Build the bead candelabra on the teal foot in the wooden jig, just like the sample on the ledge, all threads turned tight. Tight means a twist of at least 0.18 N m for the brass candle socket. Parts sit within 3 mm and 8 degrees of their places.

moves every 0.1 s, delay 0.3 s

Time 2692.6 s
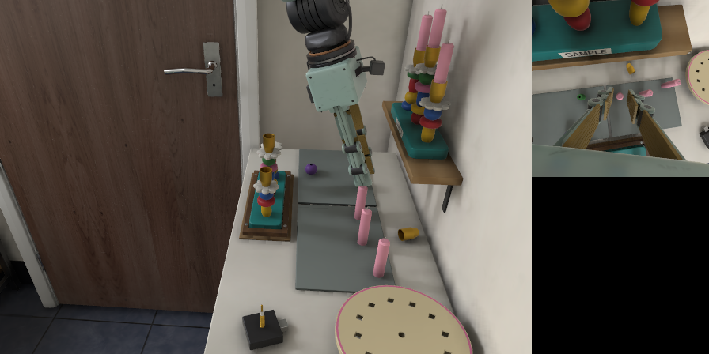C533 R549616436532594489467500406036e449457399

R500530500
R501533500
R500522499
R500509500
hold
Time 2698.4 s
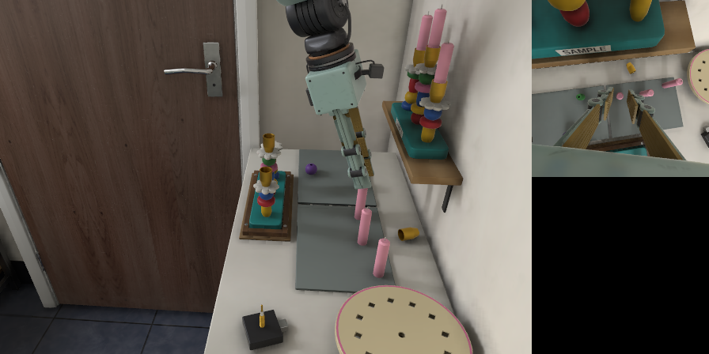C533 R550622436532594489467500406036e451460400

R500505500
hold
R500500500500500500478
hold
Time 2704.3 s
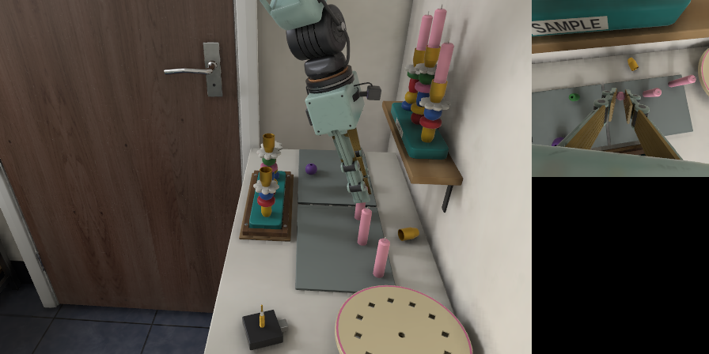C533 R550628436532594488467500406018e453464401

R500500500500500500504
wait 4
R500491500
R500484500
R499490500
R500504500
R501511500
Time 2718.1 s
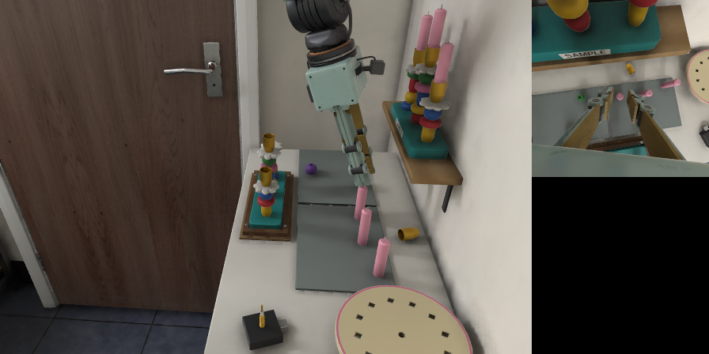C533 R549616436532594488466500406036e449457399

R500516500
R500530500
R500533500
R499522499
R500510500
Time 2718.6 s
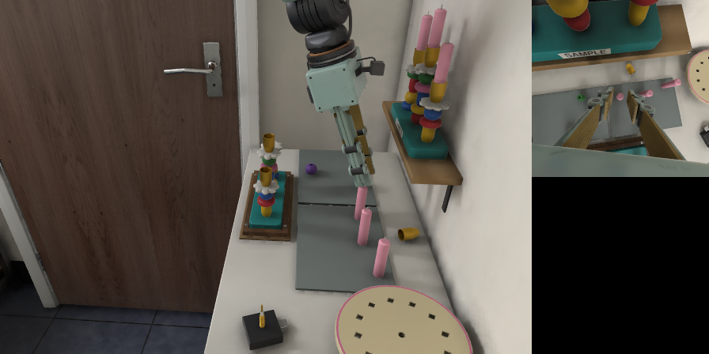C533 R549620436532594488466500406036e451460400

hold
hold
R500499500500499500478
hold
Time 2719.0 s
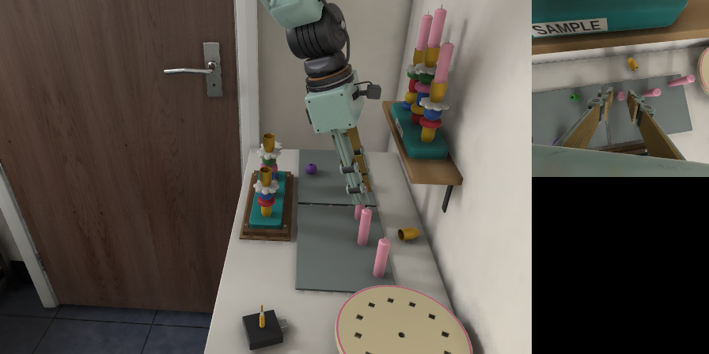C533 R550628436532594488466500406036e453464401

hold
hold
hold
hold
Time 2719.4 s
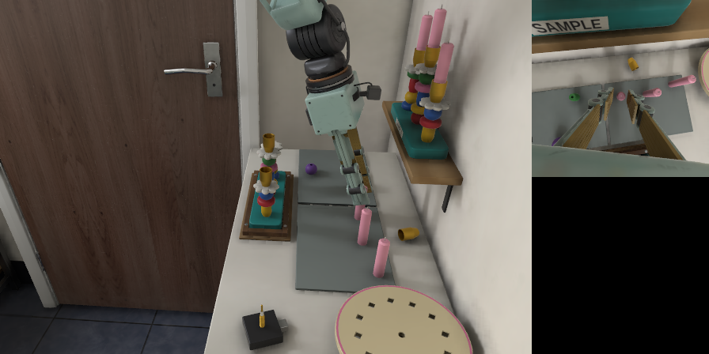C533 R550628436532594488467500406024e453464401

R499500499500500500493
R499500500500500500504
R500500500
hold
hold
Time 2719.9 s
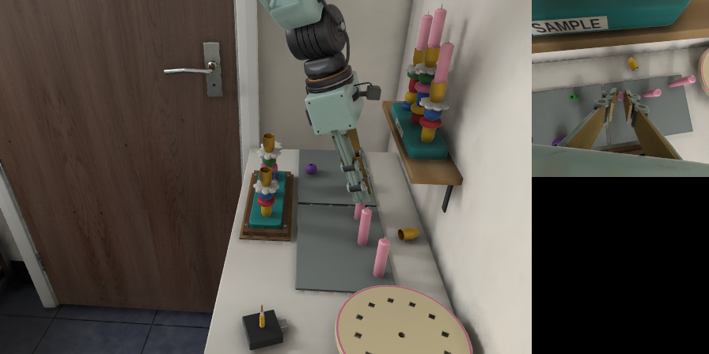C533 R549628436533594489467500406018e453464401

hold
hold
R500491500
R500484500
R499490500
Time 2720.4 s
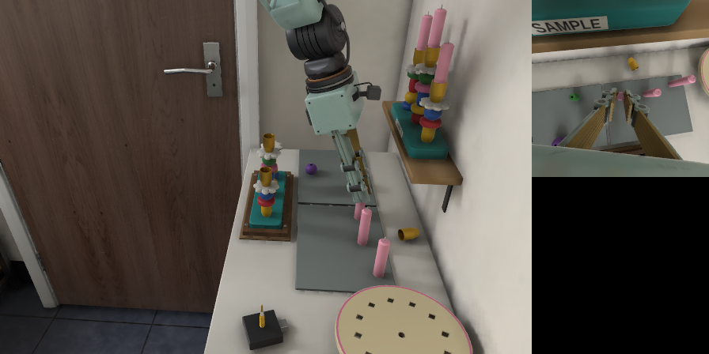C533 R550628436532594489467500406018e453464401

R500504500
R501512500
R501510500
R500506501
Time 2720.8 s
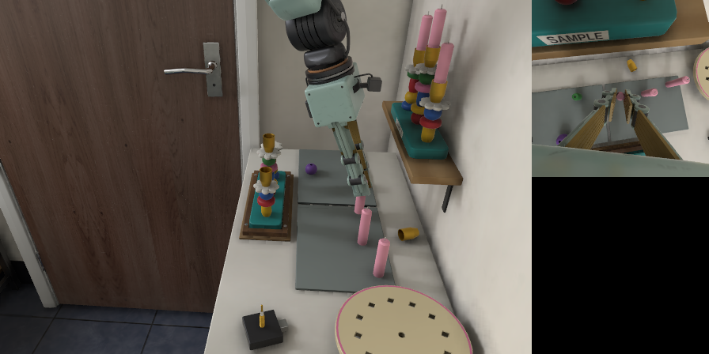C533 R549626436532594488467500406018e452462401

hold
hold
hold
R500500499500500500511
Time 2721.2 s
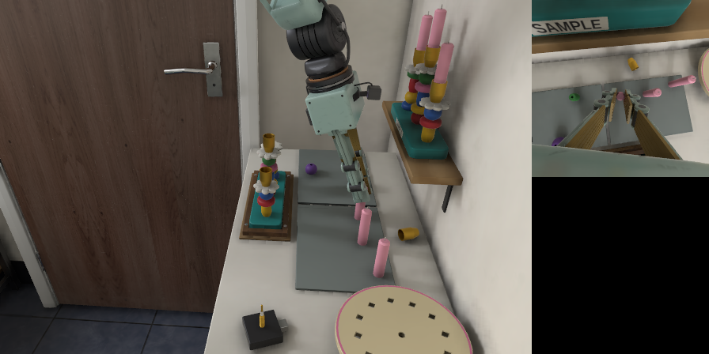C533 R549628436532594488467500406018e453464401

hold
R500500500
hold
hold
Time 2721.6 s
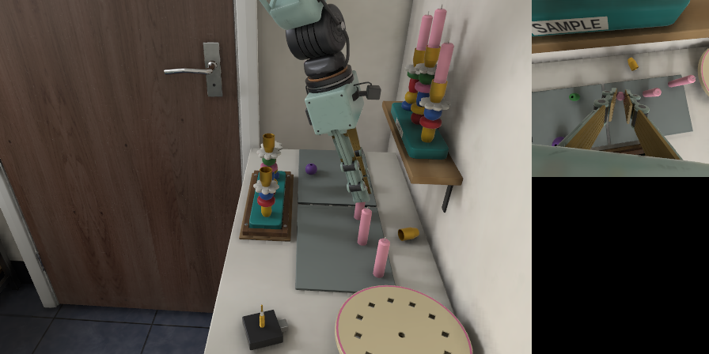C533 R549628436533594489467500406030e453464401

hold
hold
hold
R500483500
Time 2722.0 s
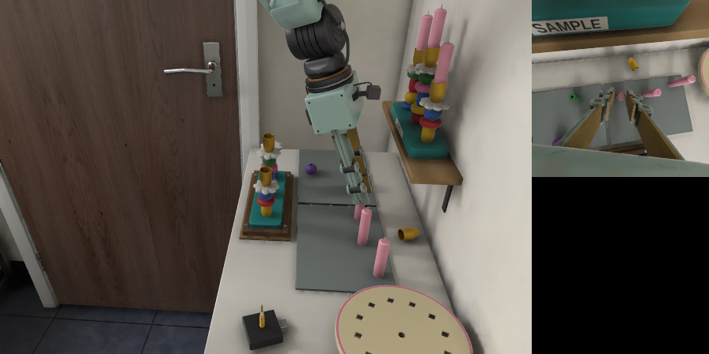C533 R549628436532594489467500406030e453464401

R500468500500500500506
R499467500
R500481500
R501493500500501501500
hold
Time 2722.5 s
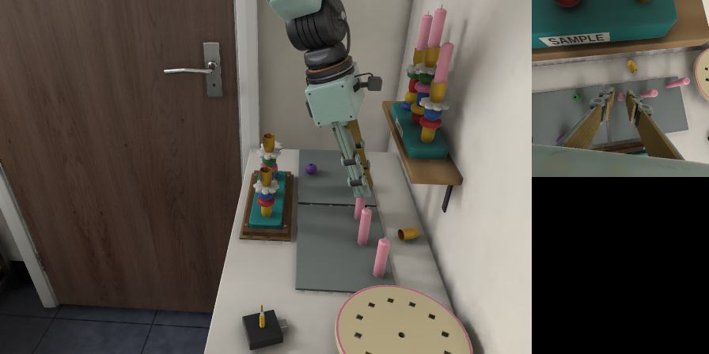C533 R549618436533594489467500406030e449457399

hold
hold
hold
hold
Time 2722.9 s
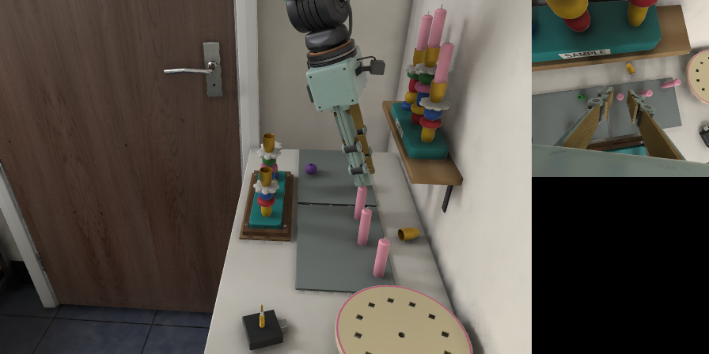C533 R550616436532594489466500406036e449457399

R500515500
R500530499
R500533499
R499522499
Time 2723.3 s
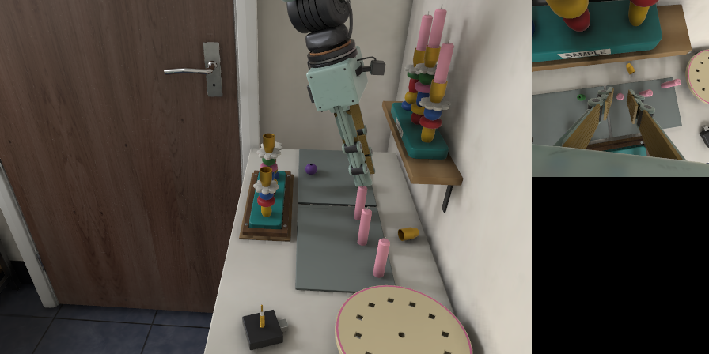C533 R549617436532594489466500406036e450458399

R499509501
R500505500
hold
R500500500500500500478
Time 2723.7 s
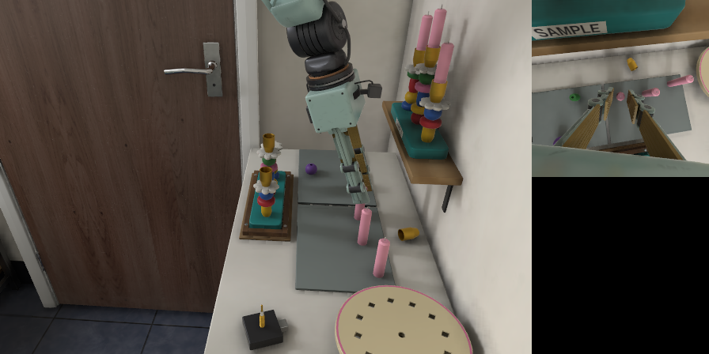C533 R549628436532594489466500406036e453464401

hold
hold
hold
hold
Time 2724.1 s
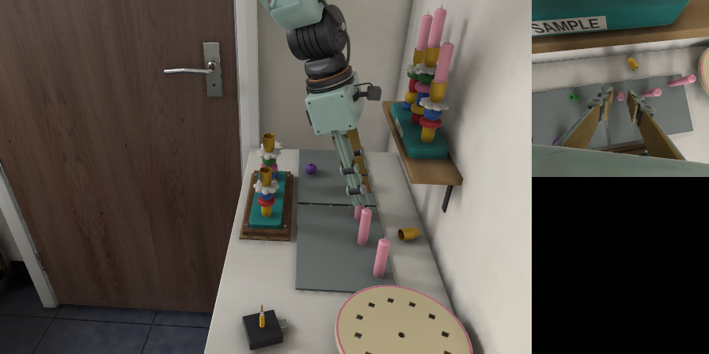C533 R549628436532594488466500406033e453464401

hold
hold
R500500500500500500493
R500500500500500500504
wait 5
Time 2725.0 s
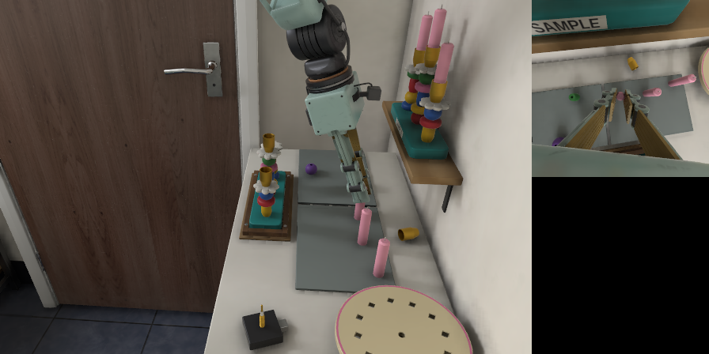C533 R549628436532594489466500406018e453464401

R500491500
R500484500
R499490500
R501504500
R501512500
R500510500
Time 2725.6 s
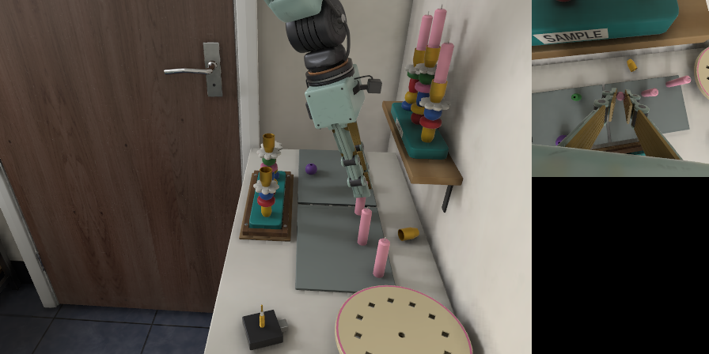C533 R549624436532594489466500406018e451461400

R500506501
R500502500
hold
hold
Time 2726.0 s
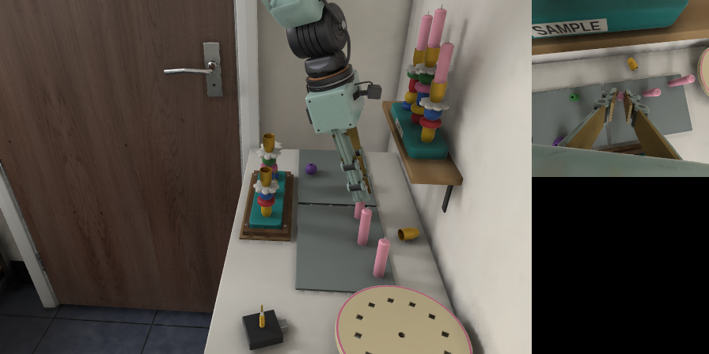C533 R550628436532594488466500406018e453464401

R500500500500500500511
hold
hold
hold
hold
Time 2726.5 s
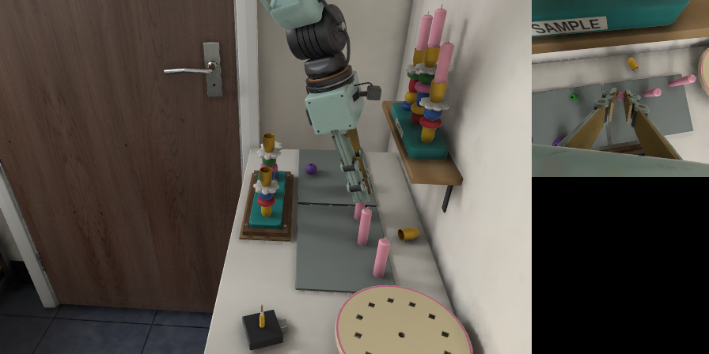C533 R550628436532594489466500406018e453464401

hold
hold
hold
R500483500
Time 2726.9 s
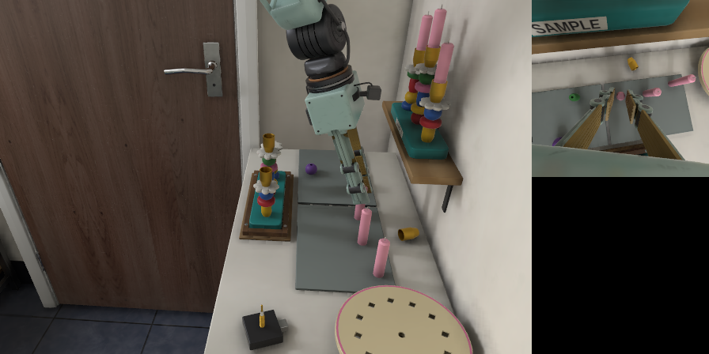C533 R550628436532594489466500406030e453464401

R500468500500500500506
R499466500
R500480500
R500493500
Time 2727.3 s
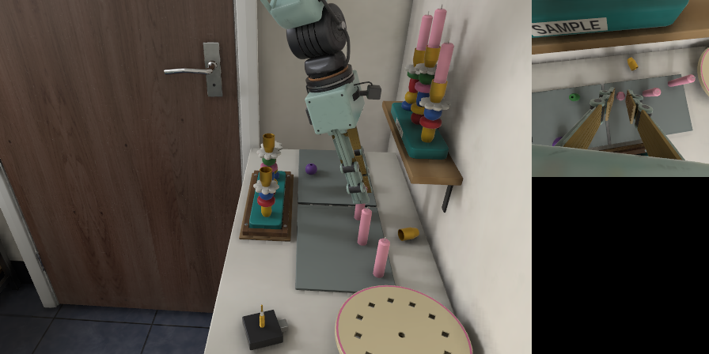C533 R550624436532594489467500406030e451460400

hold
hold
hold
hold
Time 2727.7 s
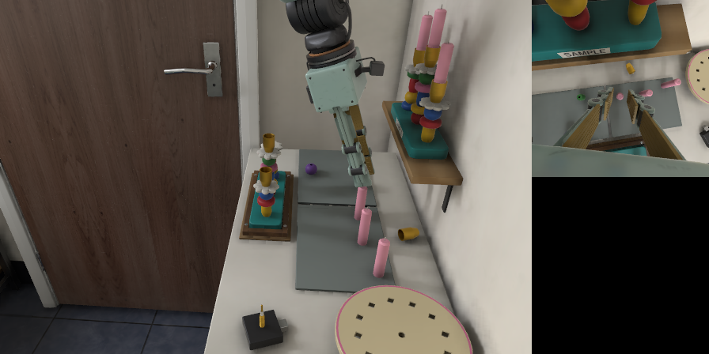C533 R549616436532594489466500406036e449456399

hold
R500515500
R500530500
R501533500
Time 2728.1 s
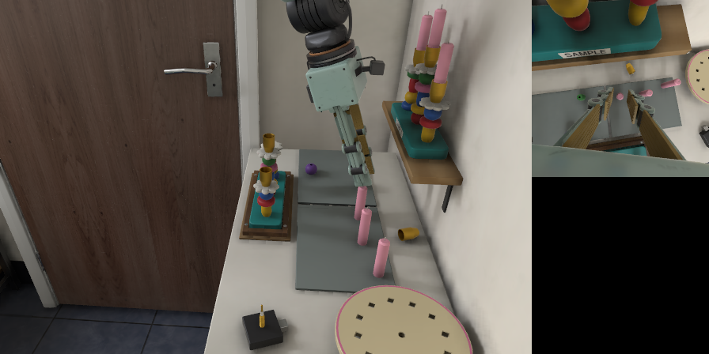C533 R549616436532594489466500406036e449456399

R500522499
R500509500
hold
hold
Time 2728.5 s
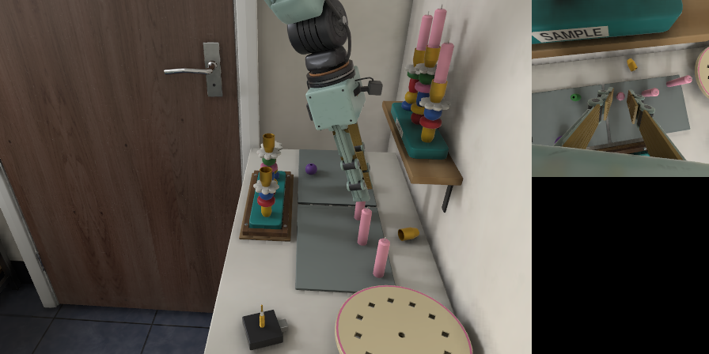C533 R550627436532594488466500406036e453463401

R500500500500500500478
hold
hold
hold
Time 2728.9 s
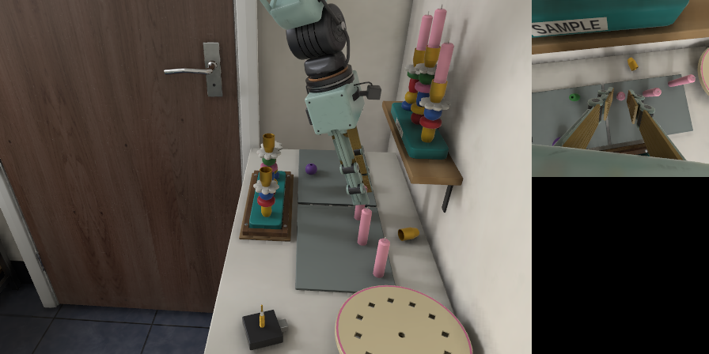C533 R550628436532594488466500406035e453464401

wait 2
R499500499500500500493
R500500500500500500504
R500500500
hold
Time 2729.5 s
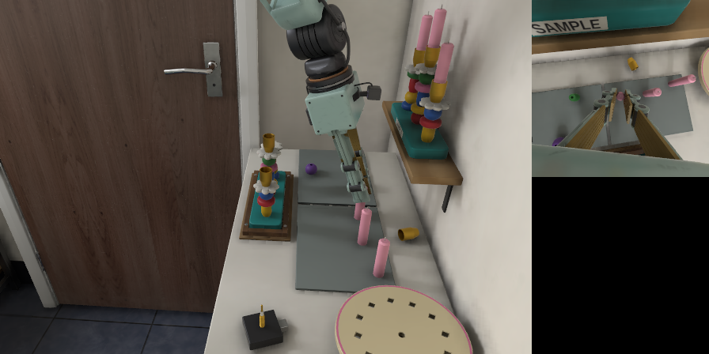C533 R549628436532594488466500406019e453464401

hold
hold
hold
R500491500
R500484500
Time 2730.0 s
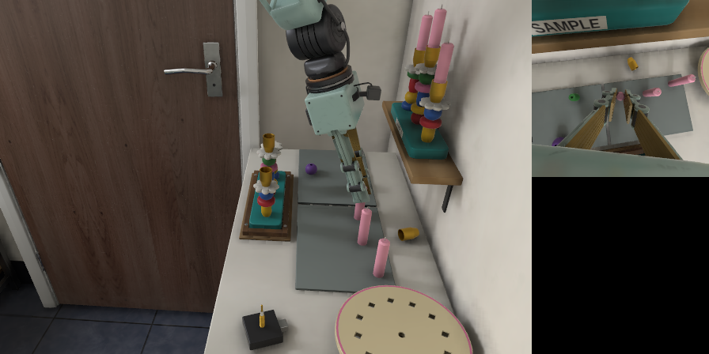C533 R549628436532594488466500406018e453464401

R500489500
R501504500
R501512500
R500510501
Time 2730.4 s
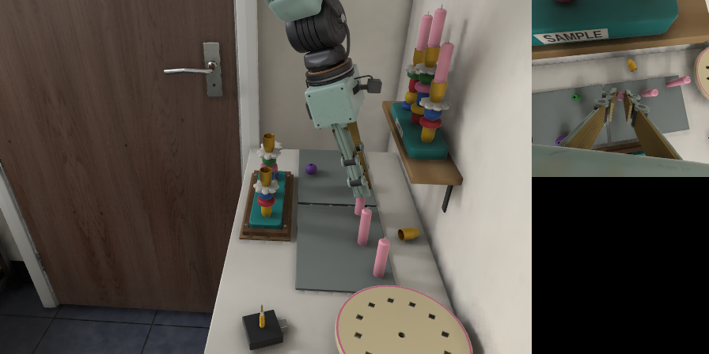C533 R549624436532594489466500406018e451461400

R500506501
hold
hold
hold
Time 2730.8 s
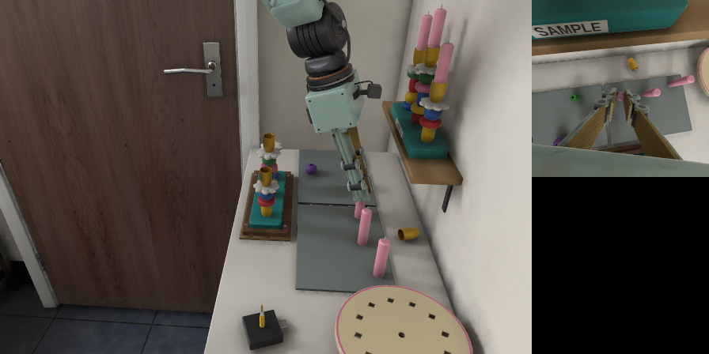C533 R550628436532594488466500406018e453464401

R500500500500500500511
hold
hold
hold
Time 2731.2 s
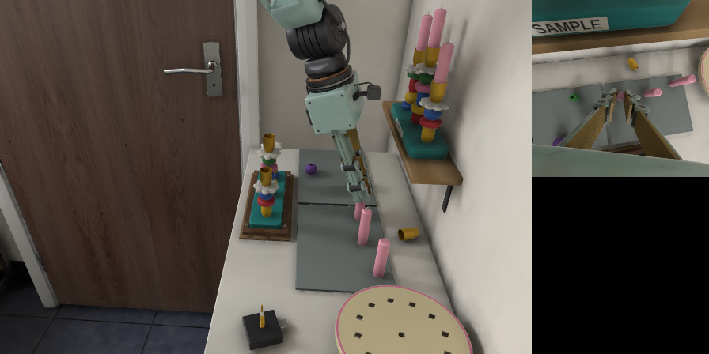C533 R550628436532594488466500406020e453464401

hold
hold
hold
hold
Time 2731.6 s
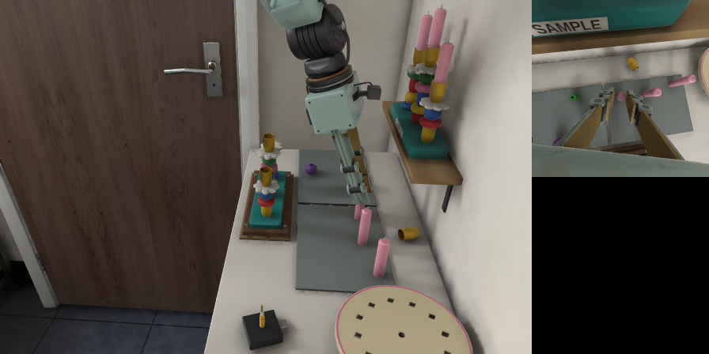C533 R550628436532594488467500406030e453464401

hold
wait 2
R500483500
R500467500500500500506
R499466500
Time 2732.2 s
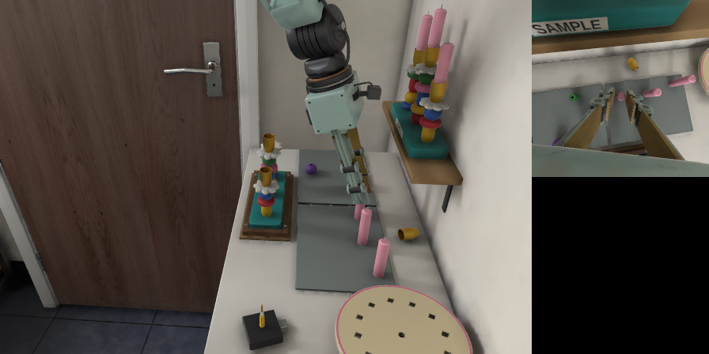C533 R550628436532594488466500406030e453464401

R500481500
R500494499
hold
hold
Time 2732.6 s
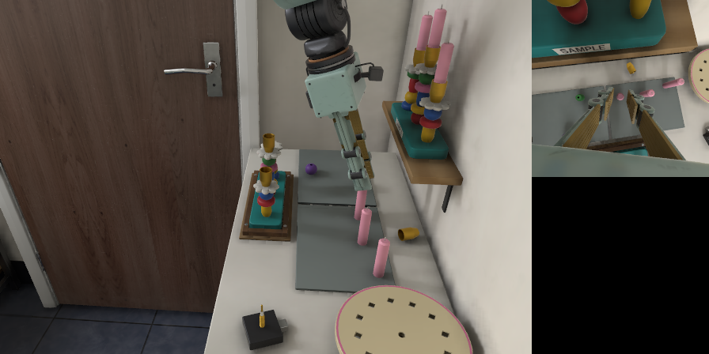C533 R549617436533594489467500406036e449457399

hold
hold
hold
R500515501
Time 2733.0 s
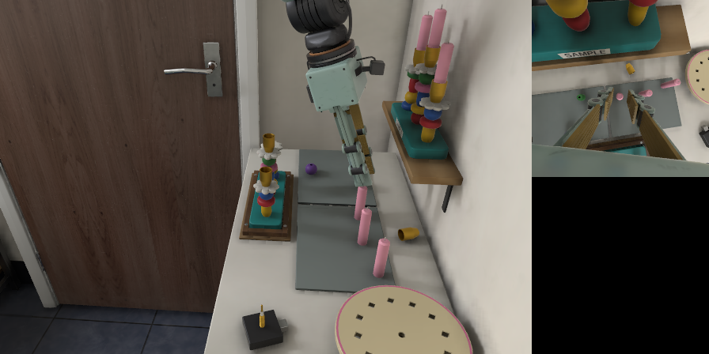C533 R549616436532594488466500406036e449456399

R500529501
R501533500
R500523499
R500510500
hold
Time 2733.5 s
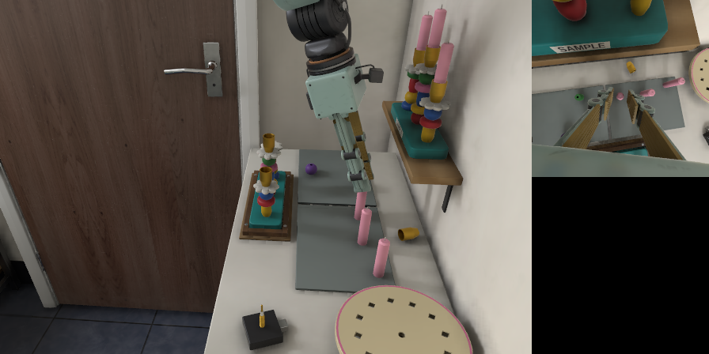C533 R550624436532594488466499406036e452462401

hold
R499500500501500500478
hold
hold
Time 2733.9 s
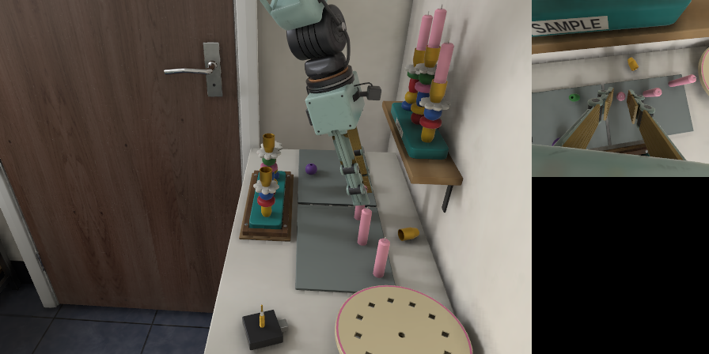C533 R550628436532594488466500406036e453464401

hold
hold
hold
R500500500499500500493
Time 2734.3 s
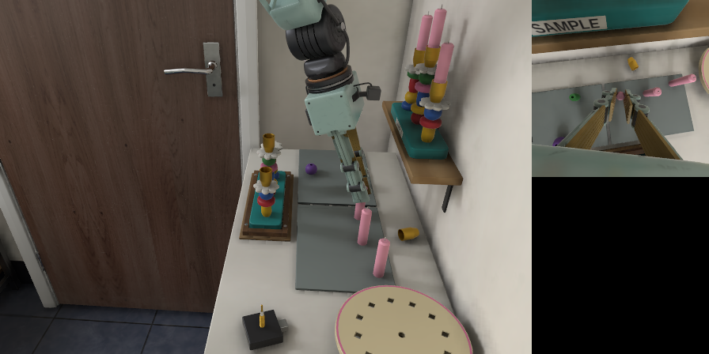C533 R549628436532594489466501406019e453464401

R500500500499500500504
R500500500500500500500
hold
hold
hold
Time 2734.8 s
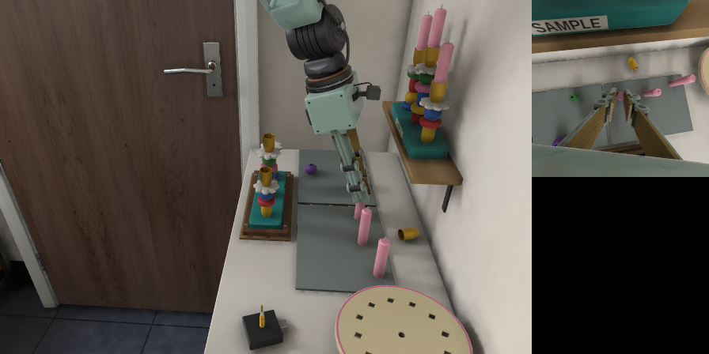C533 R549628436532594488466500406018e453464401

hold
R500491500
R500484500
R500490500
R501504500
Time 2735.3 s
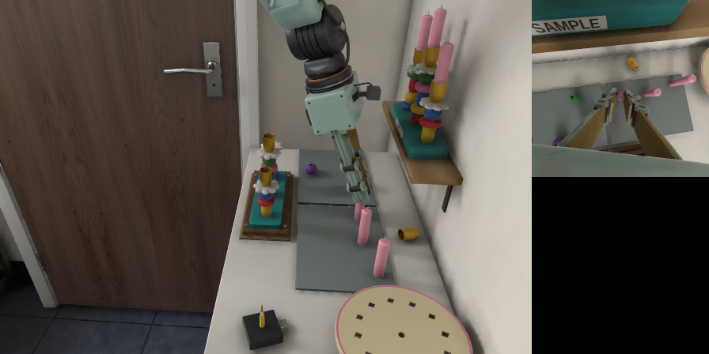C533 R549628436532594489466500406019e452463401

R501511500
R500509500
R500506500
hold
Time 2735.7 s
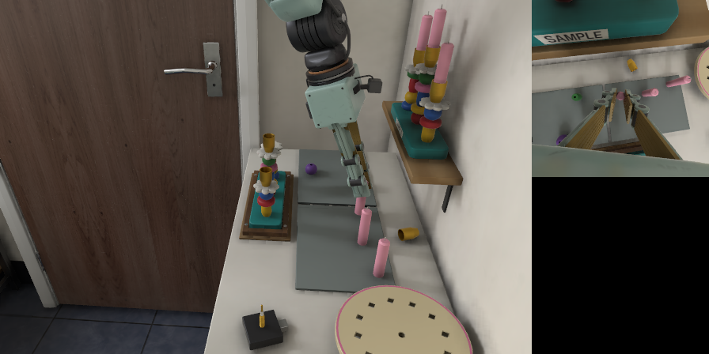C533 R550626436532594489466500406019e452463401

hold
hold
R500500500500500500511
hold
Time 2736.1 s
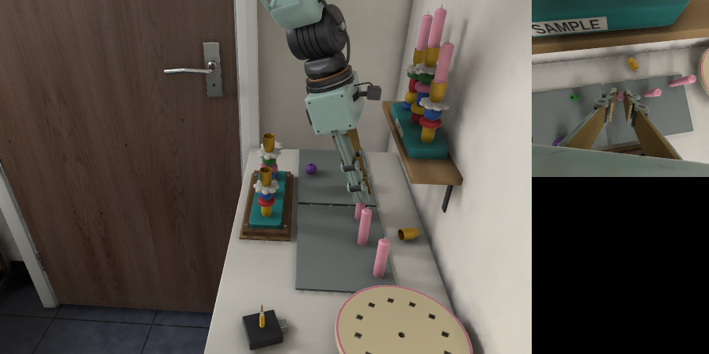C533 R550628436532594489466500406019e453464401

hold
hold
hold
hold
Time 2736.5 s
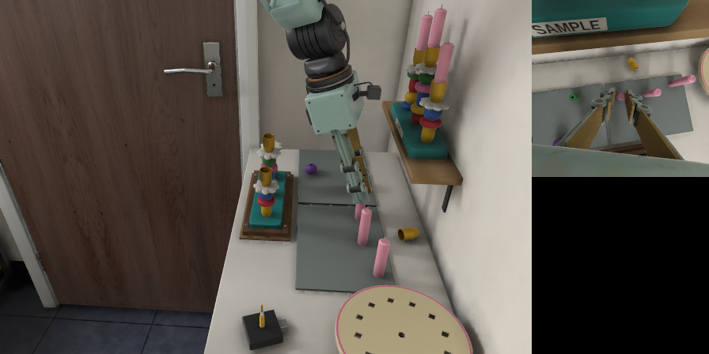C533 R550628436532594489467500406030e453464401

hold
hold
hold
hold
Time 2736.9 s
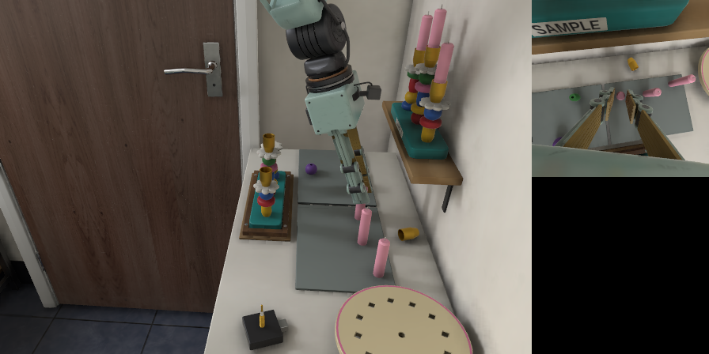C533 R550628436532594489467500406030e453464401

hold
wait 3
R500483500
R500468500500500500506
R499467500
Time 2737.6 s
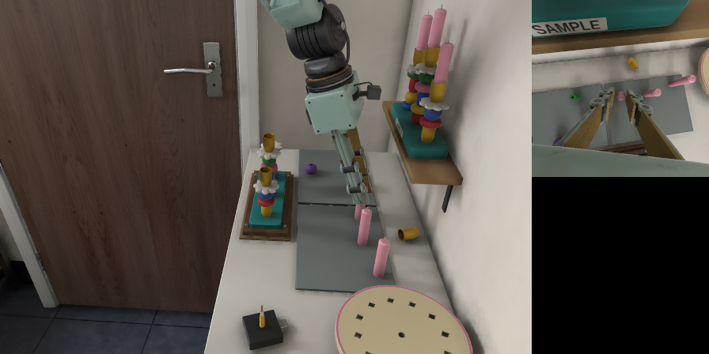C533 R550628436532594489467500406030e453464401

R500481501
R500493500
hold
hold
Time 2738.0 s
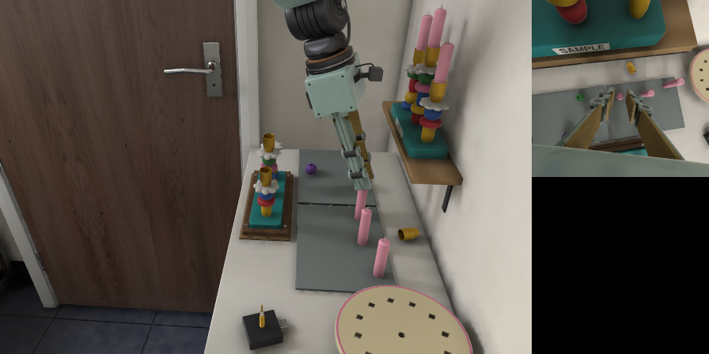C533 R549617436533594489467501406036e449457399

hold
hold
hold
R500516500
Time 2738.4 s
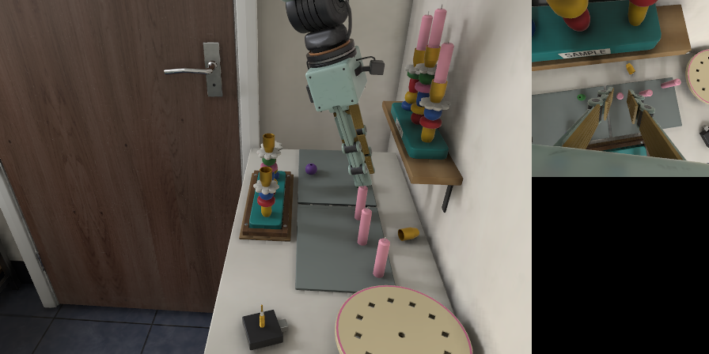C533 R549616436532594489466500406036e449456399

R501530500
R501533500
R500522500
R500509500
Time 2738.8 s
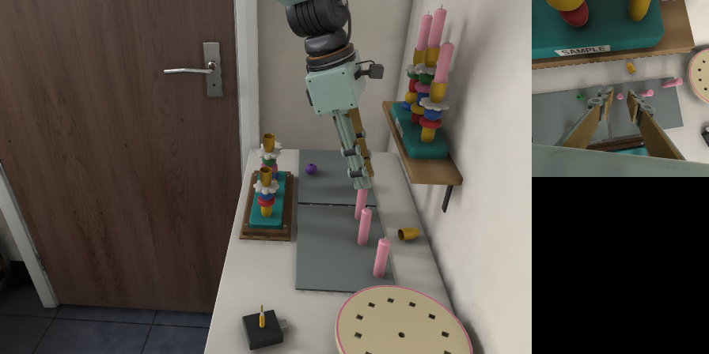C533 R550624436532594488466500406036e451460400

R500504500
hold
R500500500500500500478
hold
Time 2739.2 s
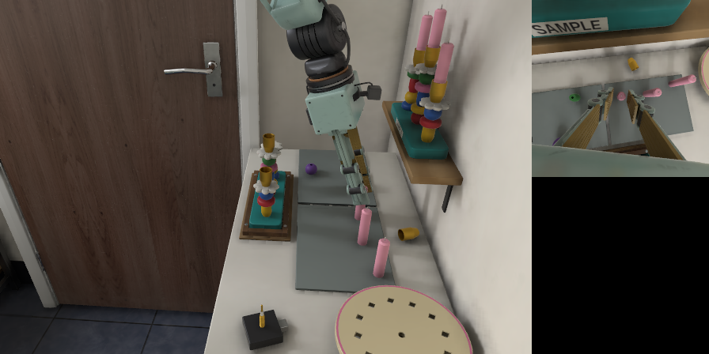C533 R550628436532594489466500406036e453464401

hold
hold
hold
hold
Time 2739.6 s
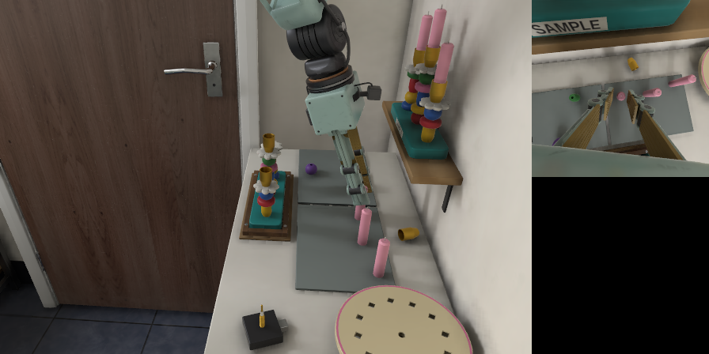C533 R550628436532594489466500406027e453464401

hold
R499500500500500500493
R499500500500500500504
R500500500
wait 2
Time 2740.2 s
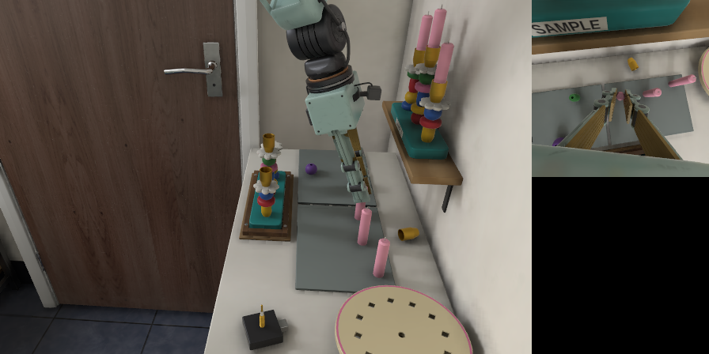C533 R549628436533594489466500406018e453464401

hold
hold
R500491500
R500484500
R499490500
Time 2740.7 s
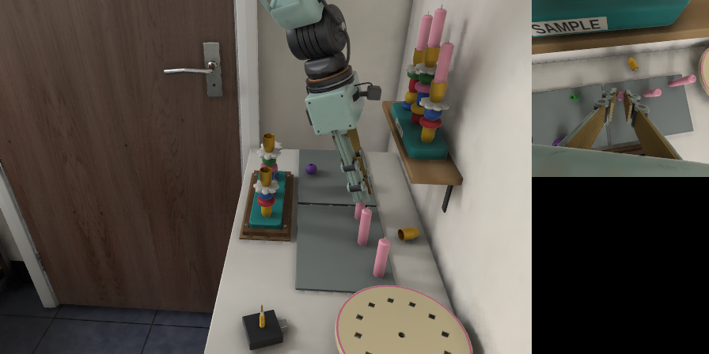C533 R550628436532594489466500406019e453464401

R500504500
R501511501
R500510501
hold
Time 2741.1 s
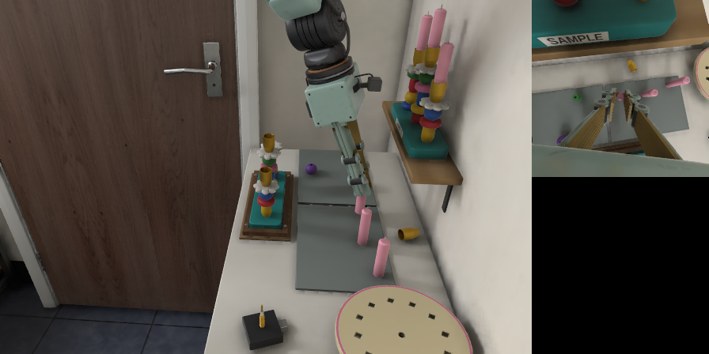C533 R549625436532594489466500406019e452462401

hold
hold
hold
R500501499500500500511
